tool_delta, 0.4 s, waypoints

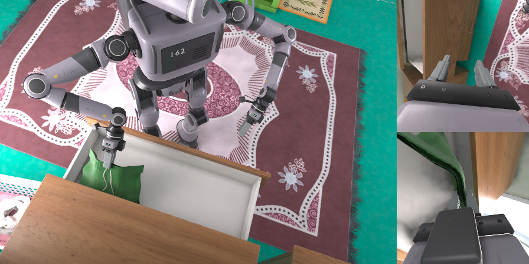R -254 1219 470, -21 75 -63, -22 -66 -72, 20. L 322 1297 684, -45 71 -54, 22 68 70, 59. Camera 2121, 8 89 46, 100 -9 0

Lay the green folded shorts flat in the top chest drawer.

R501409503521501499481 L500500500
